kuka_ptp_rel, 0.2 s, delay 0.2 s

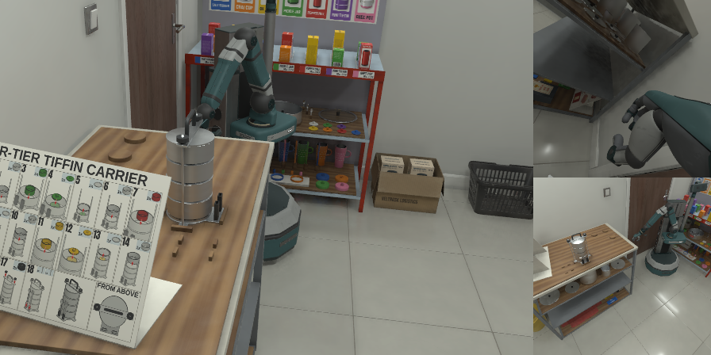R joints 88 19 125 -5 0, 92 -512 624, 0 -7 -100, 3 -100 7, 14, tips 17 26 107, 18 68 108, 6 43 74. Torso joints 298. Base. Camera 1590 -1947 1620, -54 71 -45, 78 63 6

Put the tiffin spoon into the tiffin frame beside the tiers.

PTP_REL {A1 0.00, A2 0.65, A3 0.13, A4 -0.78, A5 0.00}
GRIP(14.1)
SET_torso({t1 -18.4})
